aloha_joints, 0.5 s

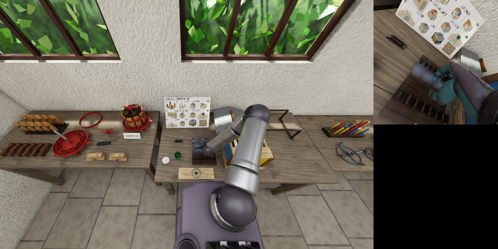R joints 25 79 27 112 15 -46 -41, 482 31 848, 0 -1 -100, 100 -1 0, 26, tips 15 26 124, 24 67 125, 6 68 125, -10 40 66, -22 39 59. Torso joints 881. Base. Head 0 52. Camera 18 153 1760, 61 0 -79, 0 -100 0
[0.438, 1.371, 0.469, 1.959, 0.259, -0.800, -0.718, 0.27, 0.015, 0.026, 0.124, 0.024, 0.067, 0.125, 0.006, 0.068, 0.125, -0.010, 0.040, 0.066, -0.022, 0.039, 0.059, 0.881, 0.000, 0.000, 0.000, 0.000, 0.908]

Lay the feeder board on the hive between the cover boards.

[0.441, 1.370, 0.470, 1.968, 0.254, -0.809, -0.716, 0.27, 0.014, 0.027, 0.124, 0.024, 0.067, 0.125, 0.006, 0.068, 0.125, -0.010, 0.040, 0.065, -0.021, 0.039, 0.059, 0.881, -0.064, -0.010, 0.000, 0.000, 0.908]
